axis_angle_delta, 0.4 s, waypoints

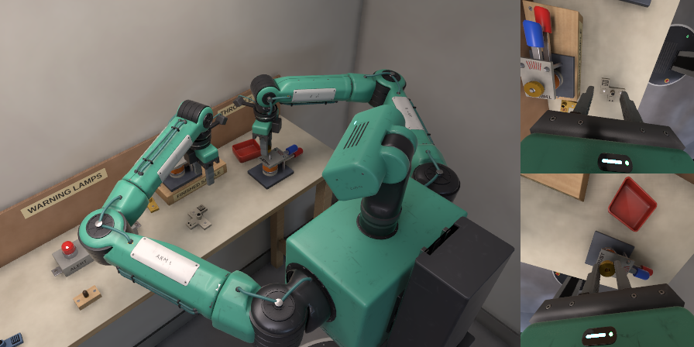R 574 -165 111, 0 0 -100, 50 -87 0, 27. L 585 61 133, 0 -1 -100, -100 2 0, 50. Base. Camera -247 549 1041, 55 -46 -69, -66 -75 -2

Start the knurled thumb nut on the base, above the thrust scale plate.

right position: -1.1 -0.6 -0.2; rotation: 0.57 -0.81 0.11 0.2; gripper: 0.0
left position: 0.0 0.0 0.0
base: 0.0 0.0 0.0
